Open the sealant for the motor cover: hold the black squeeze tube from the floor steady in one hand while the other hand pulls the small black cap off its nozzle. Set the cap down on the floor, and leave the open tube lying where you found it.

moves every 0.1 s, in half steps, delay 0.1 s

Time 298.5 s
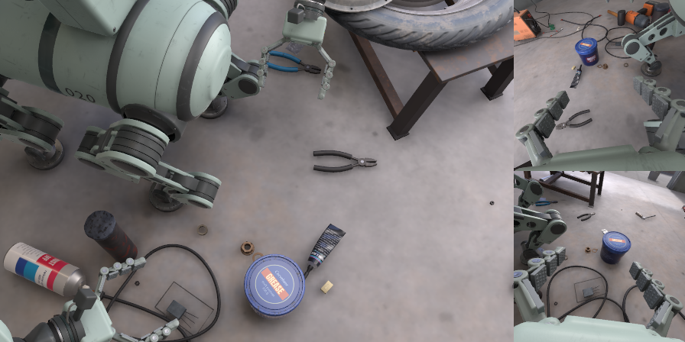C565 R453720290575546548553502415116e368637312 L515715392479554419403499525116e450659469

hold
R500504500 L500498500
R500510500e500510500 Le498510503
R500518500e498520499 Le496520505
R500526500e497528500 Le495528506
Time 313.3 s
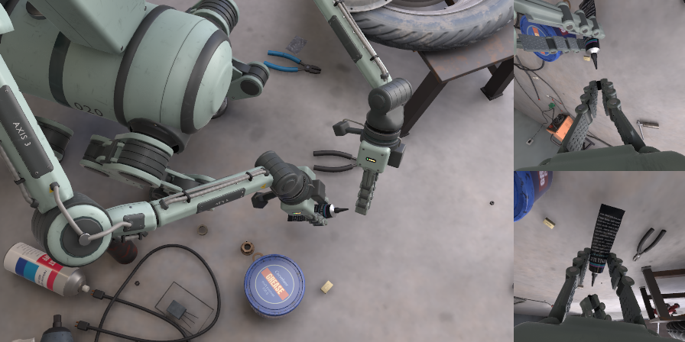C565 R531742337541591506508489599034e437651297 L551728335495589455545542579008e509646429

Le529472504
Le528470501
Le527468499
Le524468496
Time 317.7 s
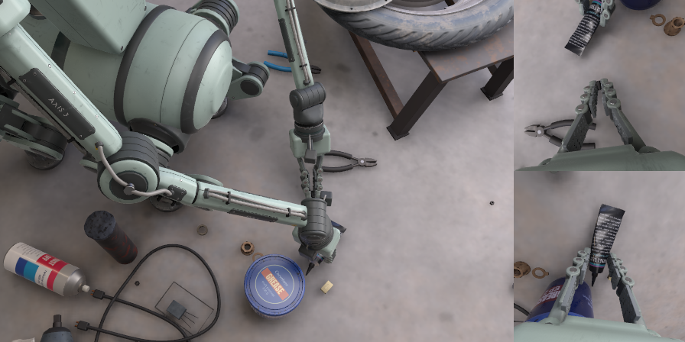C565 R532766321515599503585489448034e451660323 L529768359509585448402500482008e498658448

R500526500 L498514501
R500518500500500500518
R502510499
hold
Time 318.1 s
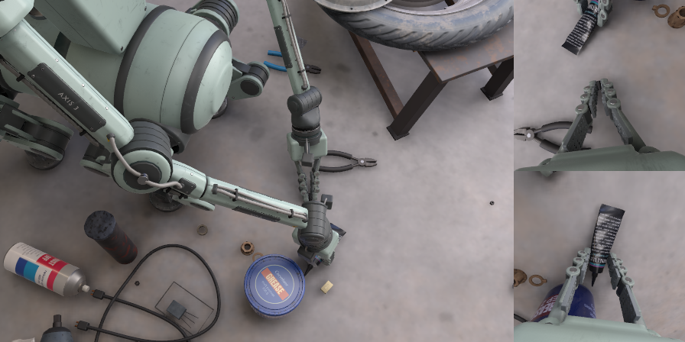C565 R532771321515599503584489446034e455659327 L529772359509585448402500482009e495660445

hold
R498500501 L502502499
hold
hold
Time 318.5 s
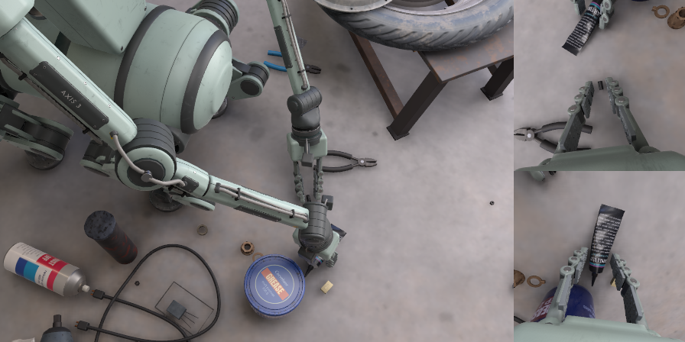C565 R532772321515599503584489446052e456658327 L529772359509585448402500482027e495660445

hold
R499486498 L499488504
R497468499 L499472509
R497450497e455508459 L498456513e496504559
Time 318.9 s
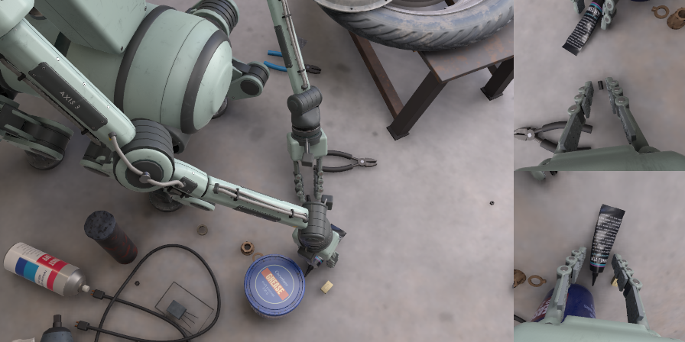C565 R532771321515599503584489446052e455659326 L528771360509585448402500482027e496660446

R494438494501500502508 L496446518500500500534e480510569
R490422489 L499434528e472510576
R489414487 L503426533e465510574
R490416484502500499500 L504428535e463508564
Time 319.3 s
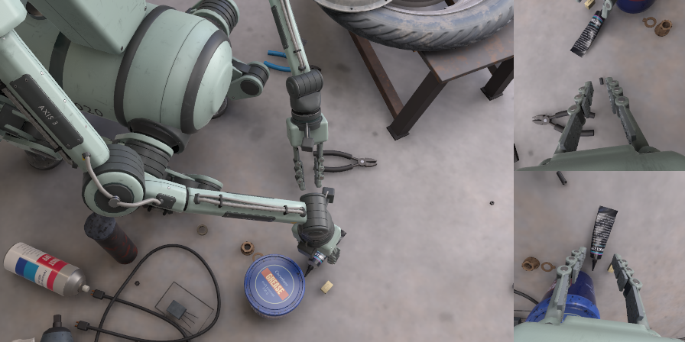C565 R530754319514599502584489446052e441660314 L528757365510585449402500482027e491662465

R490426484 L503436533e465506551
R491440486 L503448527e469506537
R492456490 L501462521e475506524
R496476495 L500480511e485504512
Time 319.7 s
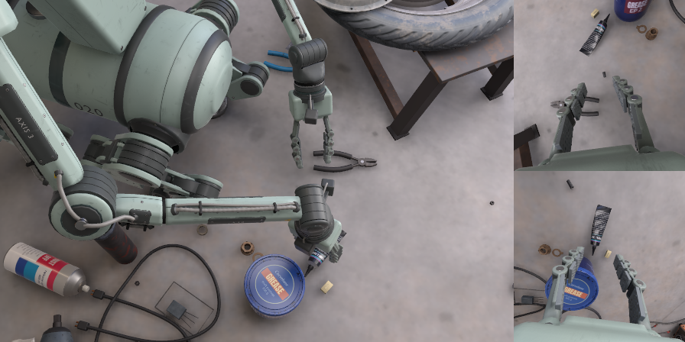C565 R528740316515599503583489446060e436659308 L529745371510585448402500482059e485662473

R499492498
hold
R502500499
hold
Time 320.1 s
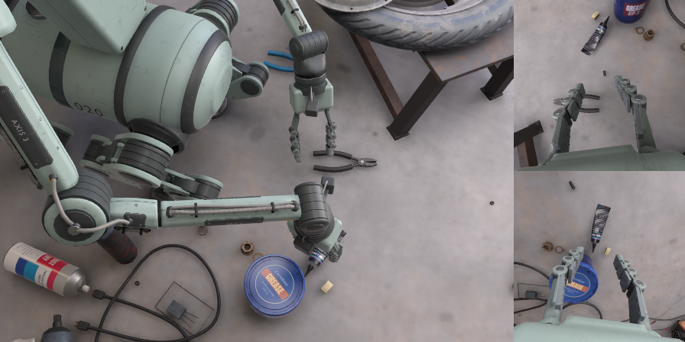C565 R527737315515599503584489446060e435658307 L529742372510585448402500482061e483663474

L500500500
hold
hold
hold
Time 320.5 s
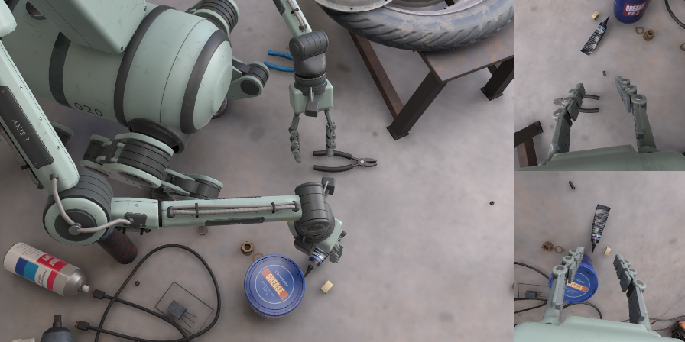C565 R528737315515599503584489446060e436658307 L529742372510585448402500482061e483663474

hold
hold
hold
hold
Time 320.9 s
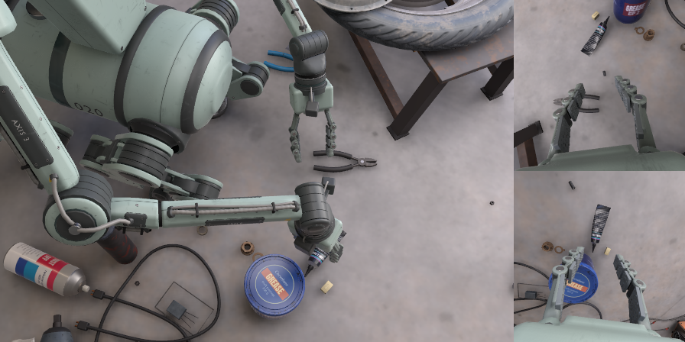C565 R528737315515599503584489446060e436658307 L529742372510585448402500482061e483663474

done
